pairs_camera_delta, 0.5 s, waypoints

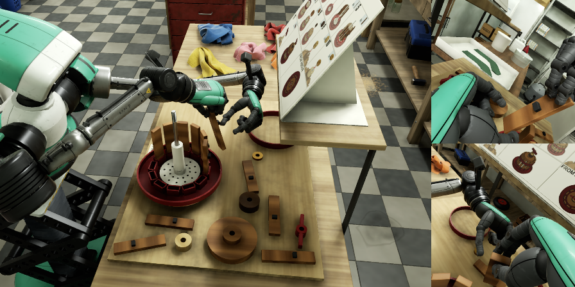R -13 -83 947, 10 54 83, 89 -43 17, 7, tips 15 35 125, 24 57 126, 7 58 125, -10 43 56, -22 42 51. L 42 -49 1013, -74 63 -25, -60 -44 66, 25, tips 15 -19 125, 15 -74 125, 7 -44 74, -10 -41 65, -21 -39 58. Base. Camera 826, -1 -75 -66

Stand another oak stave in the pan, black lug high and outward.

R: position x=-16 y=+53 z=-42 rotation rx=+5.3 ry=+14.8 rz=+22.0 grip=-7 thumb thumb_x=+2 thumb_y=+16 thumb_z=-5 index index_x=-2 index_y=-9 index_z=-3 middle middle_x=-1 middle_y=-8 middle_z=-4 ring ring_x=+0 ring_y=+0 ring_z=+0 little little_x=+0 little_y=+0 little_z=+0 | L: position x=+54 y=+106 z=-25 rotation rx=+26.9 ry=-6.3 rz=-18.5 grip=+1 thumb thumb_x=+0 thumb_y=+0 thumb_z=+0 middle middle_x=+0 middle_y=+0 middle_z=+0 ring ring_x=+0 ring_y=+0 ring_z=+1 little little_x=+0 little_y=-1 little_z=+1 | base forward=+0 left=+0 turn_left=+0.0
